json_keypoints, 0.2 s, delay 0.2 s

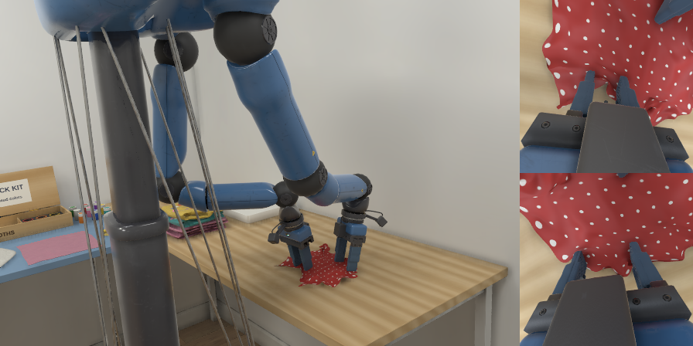R 462 43 816, -21 3 -98, 15 99 0, 66. L 359 111 816, 21 4 -98, 19 -98 0, 34. Base. Camera -304 -1041 1368, 42 88 -20, 89 -44 -7
{"right": {"points": [487.5, 39.4, 933.0, 455.6, 0.7, 815.8, 468.6, 85.7, 815.7]}, "left": {"points": [333.0, 106.9, 933.0, 363.7, 84.6, 815.9, 353.5, 138.0, 815.7]}, "base": [0.0, 0.0, 0.000]}

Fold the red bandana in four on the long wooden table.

{"right": {"points": [491.6, 37.0, 928.6, 462.5, -4.0, 811.4, 468.7, 82.3, 811.6]}, "left": {"points": [329.1, 111.9, 928.9, 358.6, 86.8, 811.7, 349.6, 143.5, 811.4]}, "base": [0.0, 0.1, 0.000]}
